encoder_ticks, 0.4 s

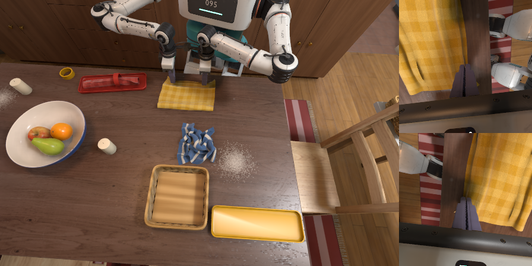R joints 78 39 -83 128 83 -95 -19, 331 -122 15, 0 0 -100, 96 29 0, 2. L joints 86 20 -91 125 86 -90 32, 287 32 16, 0 0 -100, -96 -29 0, 2. Torso joints 232. Base. Camera 897 215 754, -41 -13 -90, -34 94 2
2941,2491,1105,3500,2989,965,1832,2,3030,2272,1008,3471,3022,1025,2413,2,232,0,0,2048

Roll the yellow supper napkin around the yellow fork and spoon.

2985,2473,1136,3462,3046,937,1814,3,3063,2289,1050,3450,3077,999,2374,3,232,0,0,2048
